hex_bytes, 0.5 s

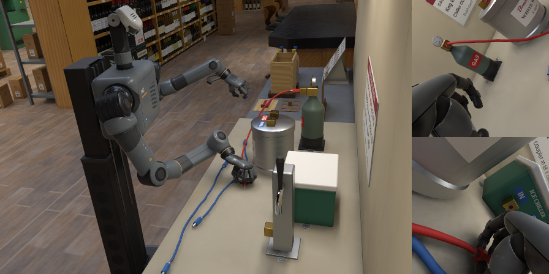R 88 869 1350, 0 93 -36, 87 -18 -45, 3, tips 15 31 106, 25 57 109, 6 45 85, -14 42 56. L 132 679 1907, 32 93 17, -74 13 66, 18, tips 17 -22 108, 26 -70 109, 6 -44 75, -13 -40 66. Base. Camera 872, -4 42 90, 100 9 0

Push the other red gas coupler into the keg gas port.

7928D667A8488E57C7FFF8008008008008008008007D37F5800800800800800800800800800CEF800800800800800800800800800800800800800800800
